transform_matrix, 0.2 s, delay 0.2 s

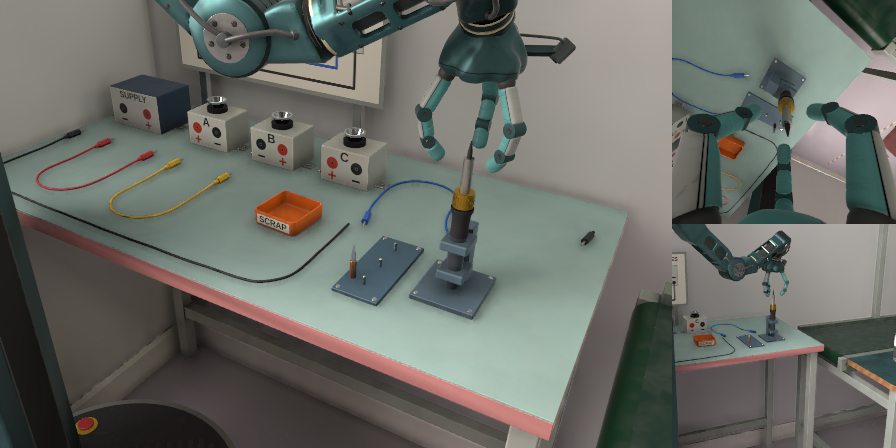R 580 -126 1017, 0 0 -100, -56 -83 0, 62, tips 0 -39 153, 34 20 152, -34 20 152. Camera 329 -806 1320, 11 86 -51, 99 -12 2
matrix: 0.826 -0.564 -0.001 0.580 -0.564 -0.826 -0.003 -0.126 0.001 0.003 -1.000 1.017; gripper: 0.062; thumb: 0.000 -0.039 0.153; index: 0.034 0.020 0.152; middle: -0.034 0.020 0.152

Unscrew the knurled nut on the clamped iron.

matrix: 0.771 -0.637 -0.001 0.579 -0.637 -0.771 -0.003 -0.128 0.001 0.003 -1.000 1.008; gripper: 0.037; thumb: 0.000 -0.025 0.153; index: 0.023 0.013 0.152; middle: -0.023 0.013 0.153
